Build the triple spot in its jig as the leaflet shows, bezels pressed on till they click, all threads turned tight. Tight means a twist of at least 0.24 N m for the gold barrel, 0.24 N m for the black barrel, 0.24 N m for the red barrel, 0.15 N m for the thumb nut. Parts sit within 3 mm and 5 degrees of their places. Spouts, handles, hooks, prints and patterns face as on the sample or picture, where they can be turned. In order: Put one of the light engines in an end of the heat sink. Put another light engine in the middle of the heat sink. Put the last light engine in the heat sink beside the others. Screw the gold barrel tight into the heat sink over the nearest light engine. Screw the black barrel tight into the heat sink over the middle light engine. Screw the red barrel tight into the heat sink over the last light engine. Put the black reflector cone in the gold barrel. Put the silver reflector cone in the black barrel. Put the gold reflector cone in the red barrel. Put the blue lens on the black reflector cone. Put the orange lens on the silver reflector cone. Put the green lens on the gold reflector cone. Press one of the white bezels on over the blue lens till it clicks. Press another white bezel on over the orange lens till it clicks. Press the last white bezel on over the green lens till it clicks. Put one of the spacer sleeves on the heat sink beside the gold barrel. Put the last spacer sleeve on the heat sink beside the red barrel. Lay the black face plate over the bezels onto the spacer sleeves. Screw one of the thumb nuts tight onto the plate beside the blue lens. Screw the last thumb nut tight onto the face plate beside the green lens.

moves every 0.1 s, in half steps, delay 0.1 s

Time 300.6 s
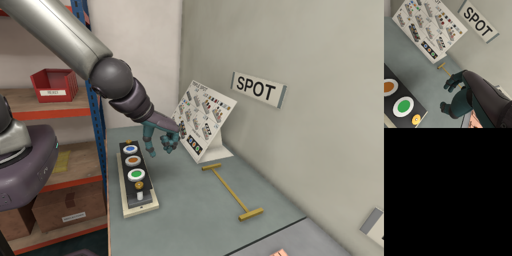C525 R482571355500600500578500562032t514523624i524570625m506570625r490540566l479539560e405455317

hold
R498498499
hold
hold
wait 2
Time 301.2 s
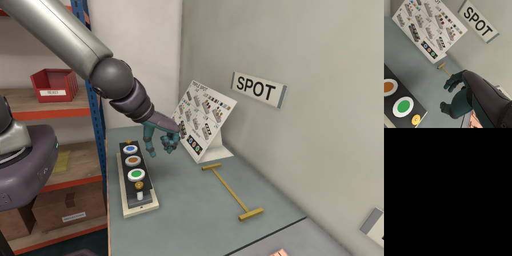C525 R482571355500600500578500562032t514523624i524570625m506570625r490540566l479539560e405455317

hold
hold
hold
hold
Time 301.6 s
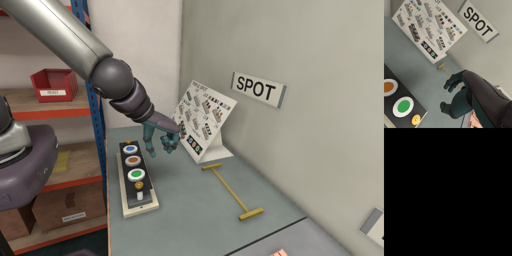C525 R482571355500600500578500562032t514523624i524570625m506570625r490540566l479539560e405455317

hold
hold
hold
hold
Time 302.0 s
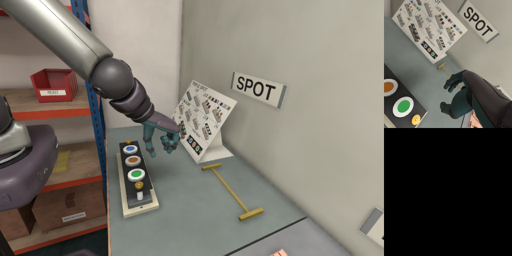C525 R482571355500600500578500562032t514523624i524570625m506570625r490540566l479539560e405455317

done
